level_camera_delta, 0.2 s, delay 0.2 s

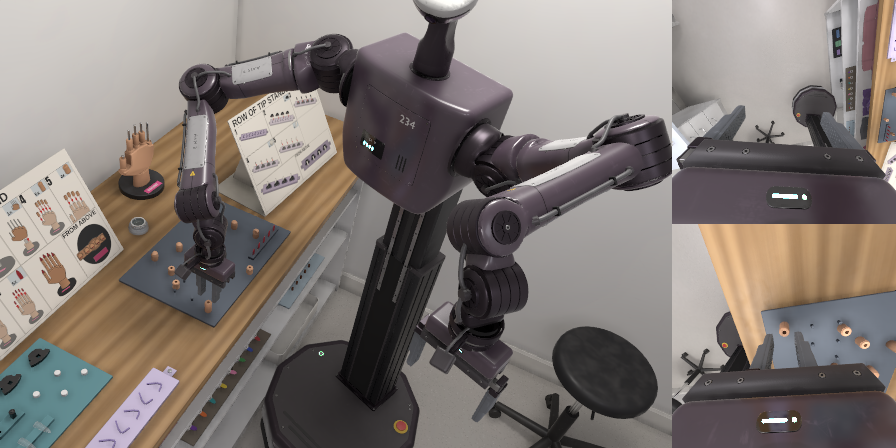R -127 1149 987, 0 100 0, -88 0 47, 30. L 277 739 510, 0 100 0, -72 0 70, 110. Base. Camera 2064, 10 66 74, 99 -15 0

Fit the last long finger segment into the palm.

R500512500500500500500 L500500500500500500500
